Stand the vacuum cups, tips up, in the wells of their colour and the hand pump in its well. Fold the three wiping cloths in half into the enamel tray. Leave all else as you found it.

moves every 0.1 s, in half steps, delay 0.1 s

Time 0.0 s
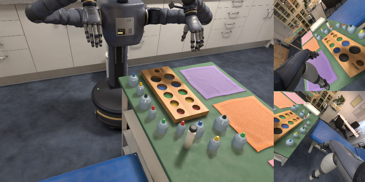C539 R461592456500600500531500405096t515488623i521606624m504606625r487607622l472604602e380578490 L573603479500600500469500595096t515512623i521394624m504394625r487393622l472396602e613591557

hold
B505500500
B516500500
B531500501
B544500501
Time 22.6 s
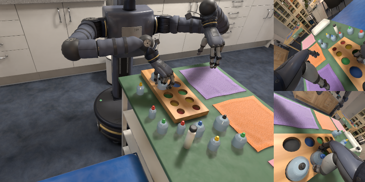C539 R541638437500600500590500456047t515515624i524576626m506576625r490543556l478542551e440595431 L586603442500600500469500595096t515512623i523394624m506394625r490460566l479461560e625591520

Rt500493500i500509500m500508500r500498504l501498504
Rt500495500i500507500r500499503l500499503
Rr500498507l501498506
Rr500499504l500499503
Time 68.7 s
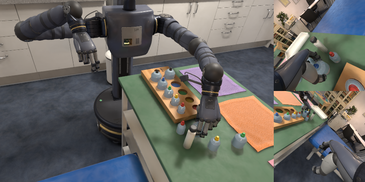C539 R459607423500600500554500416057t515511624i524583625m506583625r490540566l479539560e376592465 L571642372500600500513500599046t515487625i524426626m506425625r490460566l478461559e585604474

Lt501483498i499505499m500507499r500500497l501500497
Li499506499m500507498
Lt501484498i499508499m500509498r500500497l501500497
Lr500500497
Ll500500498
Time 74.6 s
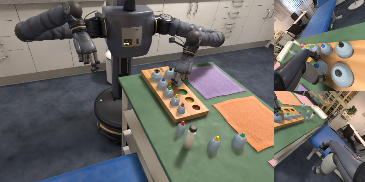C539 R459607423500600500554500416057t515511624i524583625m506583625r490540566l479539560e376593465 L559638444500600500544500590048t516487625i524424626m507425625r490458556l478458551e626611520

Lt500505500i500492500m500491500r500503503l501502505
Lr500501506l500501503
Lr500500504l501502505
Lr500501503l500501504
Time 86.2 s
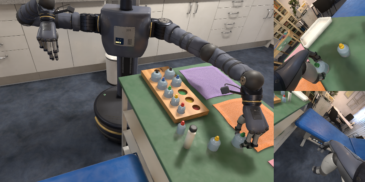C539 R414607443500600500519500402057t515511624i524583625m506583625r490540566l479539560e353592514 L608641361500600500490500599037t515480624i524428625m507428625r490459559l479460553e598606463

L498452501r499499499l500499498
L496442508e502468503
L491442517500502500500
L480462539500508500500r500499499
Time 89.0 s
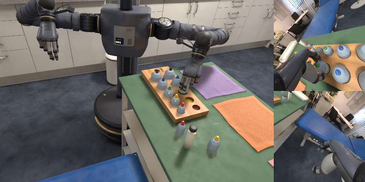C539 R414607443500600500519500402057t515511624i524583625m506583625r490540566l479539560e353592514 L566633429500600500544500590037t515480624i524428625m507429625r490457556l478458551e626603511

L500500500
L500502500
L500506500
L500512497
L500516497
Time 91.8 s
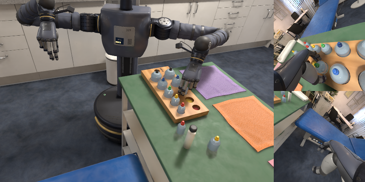C539 R414607443500600500519500402057t515511624i524583625m506583625r490540566l479539560e353592514 L566638429500600500544500590056t515489624i524418626m507418625r490460566l478460558e626603512

L500478500l501500501
L500464500
L500452500l501501501
L500444497
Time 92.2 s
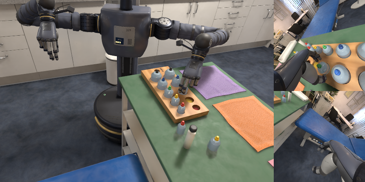C539 R414607443500600500519500402057t515511624i524583625m506583625r490540566l479539560e353592514 L566633429500600500544500590056t515489624i524418626m507418625r490460566l479460559e626603511

L503444490
Re500502500 L508464465500494500500e492496463
L514486440500486500500
L517498428500484500500
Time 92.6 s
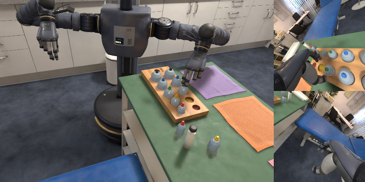C539 R414607443500600500519500402057t515511624i524583625m506583625r490540566l479539560e353592514 L567623425500600500542500591056t515489624i524418626m507418625r490460566l479461560e625602505

L518504425500484500500
L519506427499486498500
L519506427499486498500t500499500
L518504425499484498500
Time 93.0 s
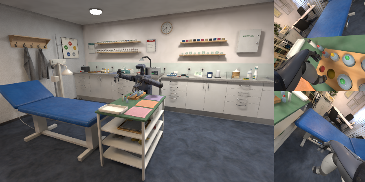C514 R405615896500600500445500416057t515511624i524583625m506583625r490540566l479539560e411601989 L493631762500600501589499546056t515489624i524418626m507418625r490460566l479461560e587612787

L460504434498484502500e450498483
L460504436498486502500
L462504437500486500500
L462504435500484500500
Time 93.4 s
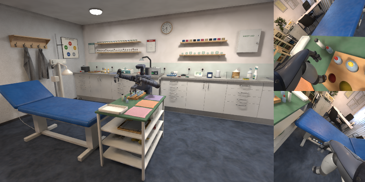C514 R405615896500600500445500416057t515511624i524583625m506583625r490540566l479539560e411601989 L484632747500600500583500556055t515488624i524418626m507418625r490460566l479461560e575612783

L462504435498484500500
L462504437498484502500
L460504436498486502500
L460504434498486500500
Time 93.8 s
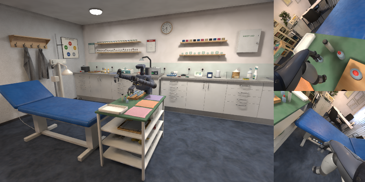C514 R405615896500600500445500416057t515511624i524583625m506583625r490540566l479539560e411601989 L475633733500600501576499565055t515488624i524418626m507418625r490460566l479461560e561612781

L460506434498484500500
L465510443498486502500
L474518454498490502500
L486534472498494500500
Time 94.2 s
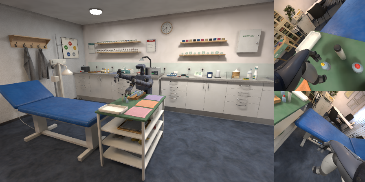C514 R405615896500600500445500416057t515511624i524583625m506583625r490540566l479539560e411601989 L467635719500600501569499573055t515488624i524418626m507418625r490460566l479461560e545610782

L493546489e498512500
L499550496
L500544498
L502536500
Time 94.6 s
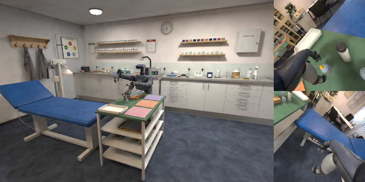C514 R405615896500600500445500416057t515511624i524583625m506583625r490540566l479539560e411601989 L464644715500600500567500575055t515488624i524418626m507418625r490460566l479461560e541612783

L500526502
L500512502
hold
hold
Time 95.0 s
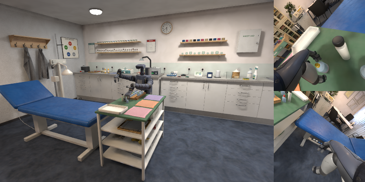C514 R405615896500600500445500416057t515511624i524583625m506583625r490540566l479539560e411601989 L465650716500600500567500575055t515488624i524418626m507418625r490460566l479461560e543615783

Lt500496500i500504500m499504500
Lt500495500i500505500m499505500
Lt500495500i500505500m500505500
Lt500496500i500505500m500505500
Lt500496500i500505500m500505500
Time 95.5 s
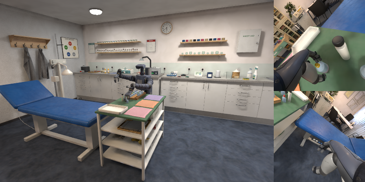C514 R405615896500600500445500416057t515511624i524583625m506583625r490540566l479539560e411601989 L465650716500600500567500575046t515484624i524423626m506423625r490460566l479461560e543615783

Lt500496500i500506500m500505500
Lt500496500i500506500m500505500
L500500500t500496500i500506500m500505500
Lt500501500i500501500m500505500
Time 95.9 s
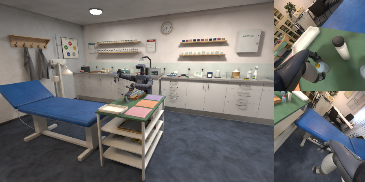C514 R405615896500600500445500416057t515511624i524583625m506583625r490540566l479539560e411601989 L465650716500600500567500575036t515480625i524430626m506429625r490460566l479461560e543615783

Lm500505500
Lt500497499i500503499m500500499
Lt500490499i499506499m500501499r500500499l500500499
Lt501486498i499507499m500503499r500500497l500500497
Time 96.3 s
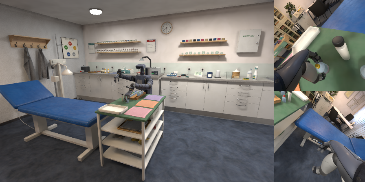C514 R405615896500600500445500416057t515511624i524583625m506583625r490540566l479539560e411601989 L465650716500600500567500575034t515481624i524431626m506433625r490460566l479461560e543615783

Lt501488498m500504499l501500497
Li499507498m500505498r500500497
Li499508498r500500497l501499497
Lt501489498
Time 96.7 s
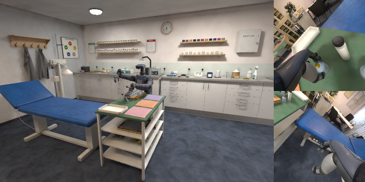C514 R405615896500600500445500416057t515511624i524583625m506583625r490540566l479539560e411601989 L465650716500600500567500575032t515478624i524431626m506432625r490460563l479461557e543615783

Lt501488498r500500497l500500498
Lr500500497l500500498
L500498500t502487498l500500498
L500490500t502487497r500499498l500499498
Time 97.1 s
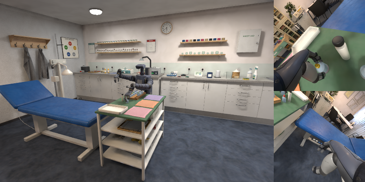C514 R405615896500600500445500416057t515511624i524583625m506583625r490540566l479539560e411601989 L465650716500600500567500575031t515479624i524432626m506433625r490460559l479460554e543615783

L500478500t502486497i499508498m500505499
L500462500r500499499l500499499
L502452500r499499499l500499499
L503442504
